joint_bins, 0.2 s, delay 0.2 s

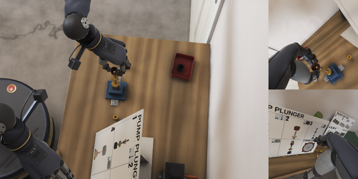R joints 97 14 -74 81 -120 93 -118, 622 -8 312, 0 0 -100, 100 0 0, 96, tips 15 -12 123, 21 106 124, 4 106 125, -13 107 122, -28 104 102. L joints 90 71 -90 121 54 -83 80, 511 342 168, -1 0 -100, -88 -47 0, 18, tips 15 -29 124, 24 -62 125, 6 -62 126, -10 -43 56, -22 -42 51. Torso joints 721. Base. Camera 927 -73 1360, -25 31 -92, 77 64 1

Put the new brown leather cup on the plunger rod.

128 128 128 128 128 128 128 255 128 128 128 128 128 128 128 128 128 128 128 128 128 128 128 126 128 127 128 126 130 129 7 128 128 128 128 128 128 128 128 128 128 128 128 128 128 128 128 128 128 128
